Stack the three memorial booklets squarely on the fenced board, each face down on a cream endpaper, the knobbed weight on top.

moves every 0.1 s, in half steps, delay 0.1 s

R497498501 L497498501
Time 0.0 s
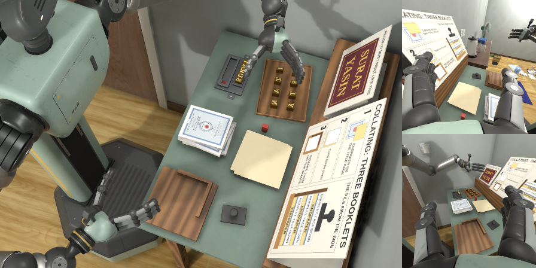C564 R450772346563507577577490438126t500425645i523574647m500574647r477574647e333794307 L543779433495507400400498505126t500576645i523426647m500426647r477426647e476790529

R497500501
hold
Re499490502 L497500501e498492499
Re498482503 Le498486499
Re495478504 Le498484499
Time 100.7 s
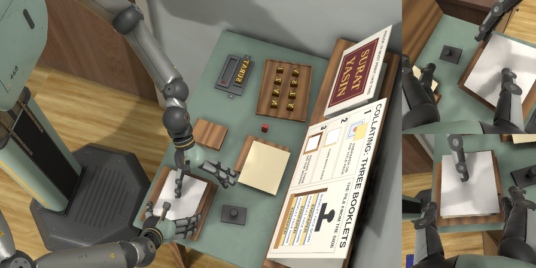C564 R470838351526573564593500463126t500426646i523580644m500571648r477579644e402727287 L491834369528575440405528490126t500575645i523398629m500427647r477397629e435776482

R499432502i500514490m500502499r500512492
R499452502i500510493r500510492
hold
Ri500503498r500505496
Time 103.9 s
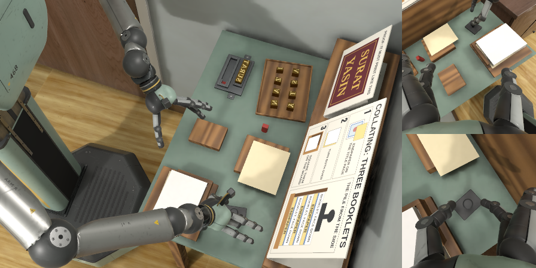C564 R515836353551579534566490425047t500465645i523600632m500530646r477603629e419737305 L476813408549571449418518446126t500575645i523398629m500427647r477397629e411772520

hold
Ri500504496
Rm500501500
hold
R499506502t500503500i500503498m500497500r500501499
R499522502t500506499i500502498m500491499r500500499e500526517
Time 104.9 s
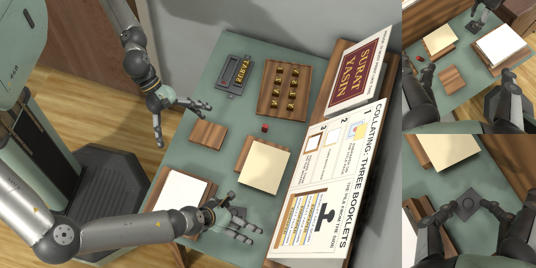C564 R515843353551579534566490425043t500468645i523602630m500529646r477600631e419742308 L476813408549571449418518446126t500575645i523398629m500427647r477397629e412773520

R497516501t500503500i500499500m500496500
Rt500499500i500501499m500504501r500504496
Rm500503501
R498498499t500501501m500500501r500503497
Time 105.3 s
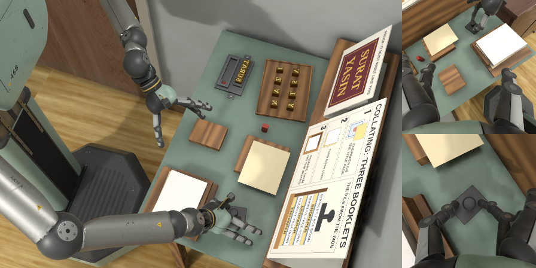C564 R515847353551579534566490425036t500471644i523602629m500526646r477600632e419745311 L476813408549571449418518446126t500575645i523398629m500427647r477397629e412773520

Rt500505500m500494500
Rt500508500m500491500
Rt500510500m500489500
Rt500510500m500495500
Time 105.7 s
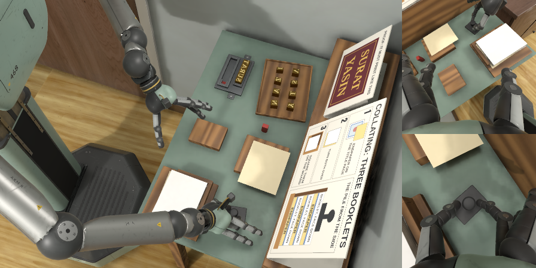C564 R515847353551579534566490425026t500476645i523603629m500520647r477599632e419745311 L476813408549571449418518446126t500575645i523398629m500427647r477397629e412773520

Rt500502500m500500499
Rt500507497i500497502m500486494r500502498
Rt500515493i500494505m500472487r500499500
Rt500523489i500494505m500464481r500496503
Ri500494505r500495504
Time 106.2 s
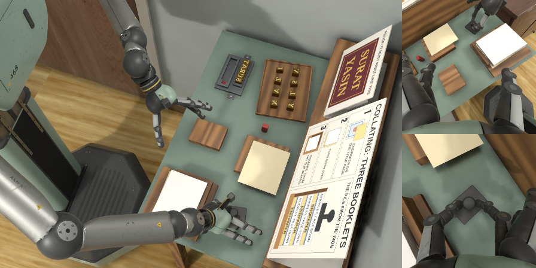C564 R515847353551579534566490425020t500480645i523600631m500517646r477597634e419745311 L476813408549571449418518446126t500575645i523398629m500427647r477397629e412773520

Ri500494505r500496503
Ri500493505
Ri500493504r500498501
Ri500493504
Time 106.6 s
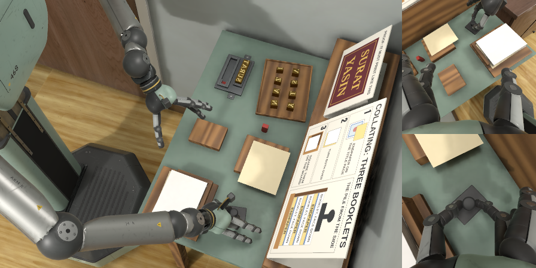C564 R515847353551579534565489425019t500480644i523593637m500517646r477591639e419745311 L476813408549571449418518446126t500575645i523398629m500427647r477397629e412773520

Ri500493504r500498501
Ri500493504r500496502
Ri500493504r500495503
Ri500494503r500495503
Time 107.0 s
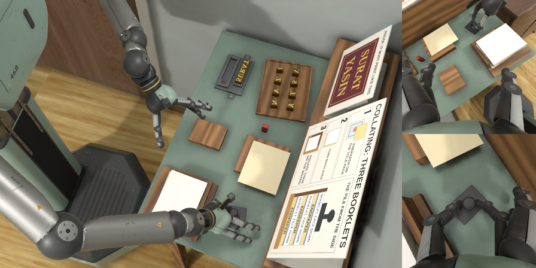C564 R515847353551579534566489425019t500480644i523584642m500517646r477588641e419745311 L476813408549571449418518446126t500575645i523398629m500427647r477397629e412773520

hold
R497496501
hold
R498494499
hold
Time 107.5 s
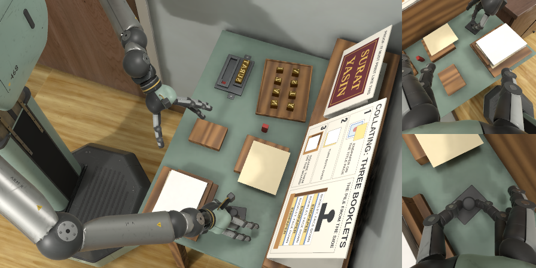C564 R515847353551579534566489425019t500480644i523578645m500517646r477583643e419745311 L476813408549571449418518446126t500575645i523398629m500427647r477397629e412773520

hold
R497496501
R497482501
R497454501
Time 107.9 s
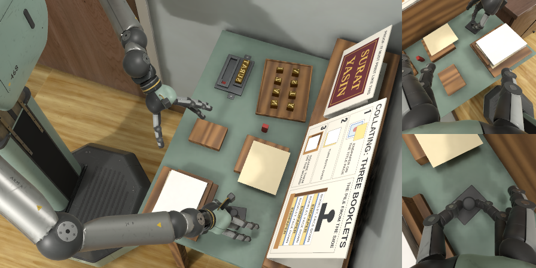C564 R515846353551579534566490425019t500480644i523578645m500517646r477583643e419745311 L476813408549571449418518446126t500575645i523398629m500427647r477397629e412773520

R499432502
R496424499e498456467
R483428503500496500500
R467432509500492500500
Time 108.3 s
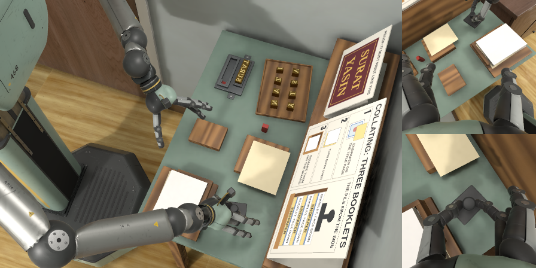C564 R515834353551579534565489425019t500480644i523578645m500517646r477583643e417738304 L476813408549571449418518446126t500575645i523398629m500427647r477397629e411773520

R443446517500490500500
R420468521500486500500
R405484525500482500500e458486462
R403492526500480500500e458488466
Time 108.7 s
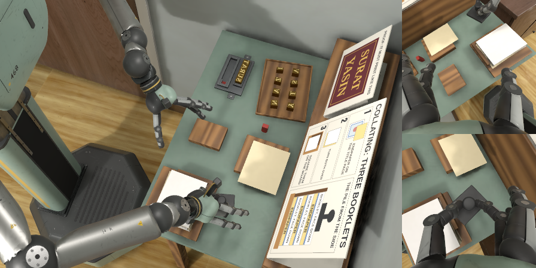C564 R503824356549579537571489430019t500480644i523578645m500517646r477583643e410732294 L476813408549571449418518446126t500575645i523398629m500427647r477397629e411772520

R405494525502482501500e459492472
R404498527502482501500e459494475
R422508522501484498500e470500484
R447526514500490500500
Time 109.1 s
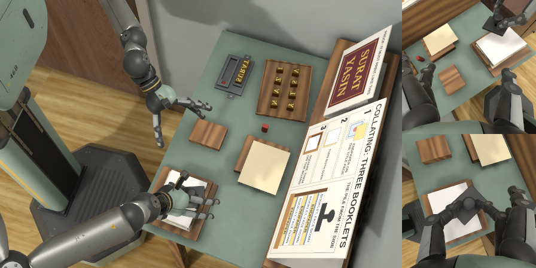C564 R482823361543579544580489441019t500480644i523578645m500517646r477583643e400730287 L476813408549571449418519446126t500575645i523398629m500427647r477397629e411772520

R471538507502494501500
R488540504
R496532502
R498518503
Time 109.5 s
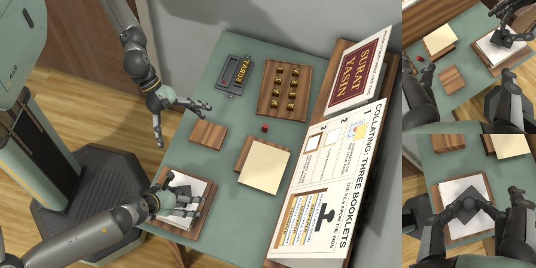C564 R474831363541579547583490445019t500480644i523578645m500517646r477583643e398733287 L476813408549571449418519446126t500575645i523398629m500427647r477397629e412772520

R497510501t500512496m500482493
Rt500499500m500499500
Rm500500499
Rm500500499
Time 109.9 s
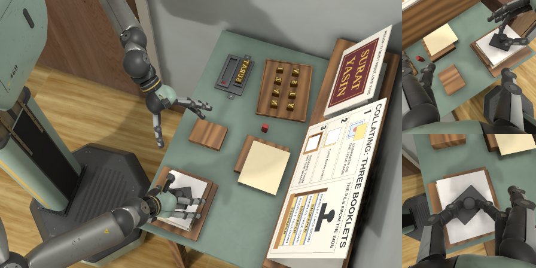C564 R474834363541579547583490445021t500480645i523578645m500518647r477583643e398735288 L476813408549571449418519446126t500575645i523398629m500427647r477397629e411772520

Rt500500499
Rt500499500m500501500
Rt500495500i500502499m500505500r500501499
Rt500493500i500513493m500507500r500510494
Ri500516491r500515490
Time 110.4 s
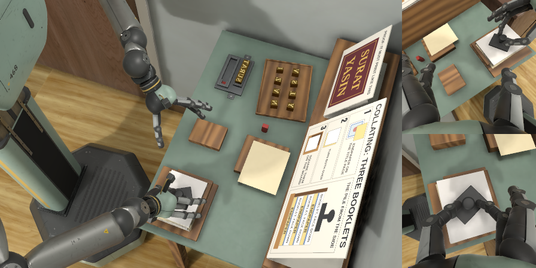C564 R474834363541579547583490445028t500476645i523579644m500521646r477583643e398735288 L476813408549571449418519446126t500575645i523398629m500427647r477397629e412772520

Rt500498500i500515490r500515490
Ri500512491
Ri500509493r500506495
Ri500506495r500504496
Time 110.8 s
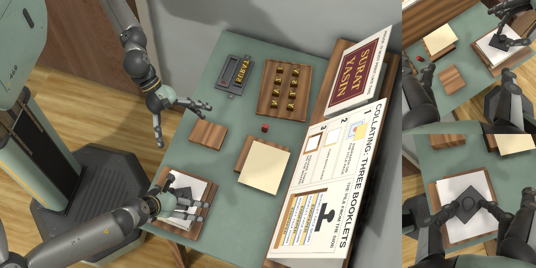C564 R474834363541579547583490445036t500472645i523598633m500526646r477599633e398735288 L476813408549571449418519446126t500575645i523398629m500427647r477397629e411772520

hold
hold
Ri500501499r500504496
Rr500504496
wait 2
R499478502t500496500m500504500
R496456499
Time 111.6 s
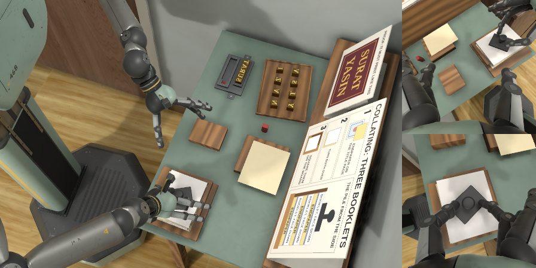C564 R474834363541579547583490445036t500472644i523602629m500526646r477599632e398735288 L476813408549571449418519446126t500575645i523398629m500427647r477397629e411772520

R480448491501504498500
R459448482503508499500e457466468
R438452470504510498500
R427458462507512497500
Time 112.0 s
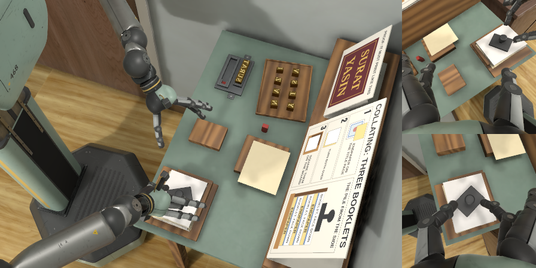C564 R470824361542578546581490442043t500469645i523602629m500530646r477599632e392729283 L476813408549571449418518446126t500575645i523398629m500427647r477397629e412772520

R418462456507512497500
R421464460508512496500
R421462460508514496500
R422462461507514497500
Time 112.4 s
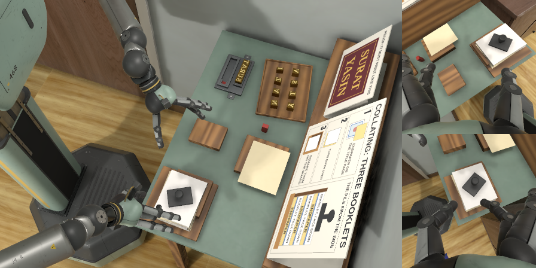C564 R454815352549575545575491434044t500469645i523602629m500530646r477599632e371722275 L476813408549571449418519446126t500575645i523398629m500427647r477397629e411772520

R430466467507510497500
R442474472506508499500
R457482481506506499500
R473488486503504499500
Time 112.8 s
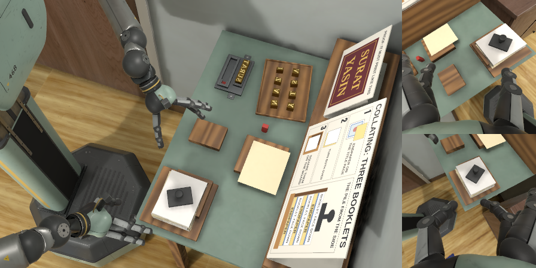C564 R439808344554572544568493427044t500469645i523602629m500530646r477599632e351713273 L476813408549571449418519446126t500575645i523398629m500427647r477397629e412772520

R486492495
R497496501500502500500
hold
hold
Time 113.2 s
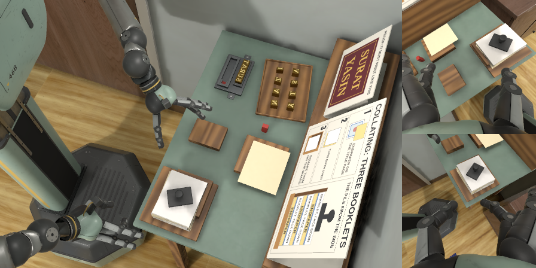C564 R435806342555571544567494426044t500469645i523602629m500530646r477599632e346710274 L476813408549571449418519446126t500575645i523398629m500427647r477397629e412772520

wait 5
R498500503
hold
R499500502
hold
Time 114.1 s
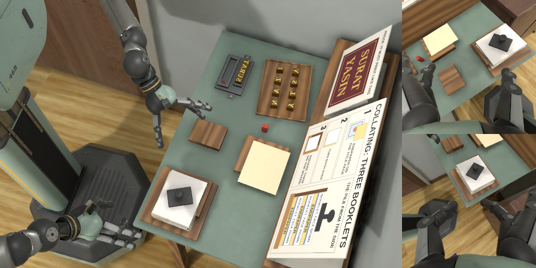C564 R435806342555571544566494426044t500469645i523602629m500530646r477599632e346710273 L476813408549571449418519446126t500575645i523398629m500427647r477397629e412772520

hold
hold
hold
hold
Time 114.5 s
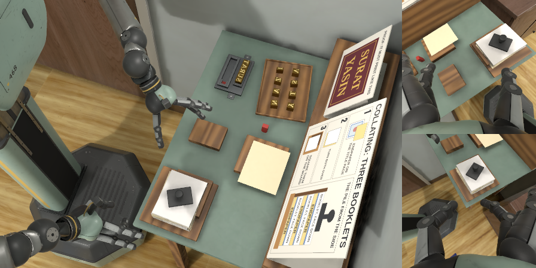C564 R435806342555571544567494426044t500469645i523602629m500530646r477599632e346710273 L476813408549571449418519446126t500575645i523398629m500427647r477397629e412772520

hold
hold
hold
hold
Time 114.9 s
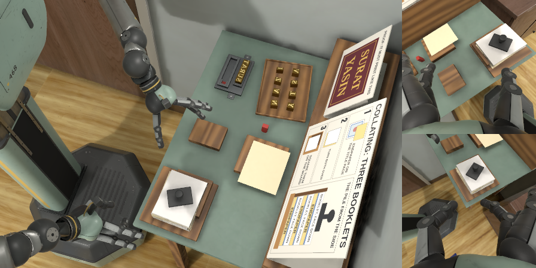C564 R435806342555571544567494426044t500469645i523602629m500530646r477599632e346710273 L476813408549571449418519446126t500575645i523398629m500427647r477397629e412772520

done
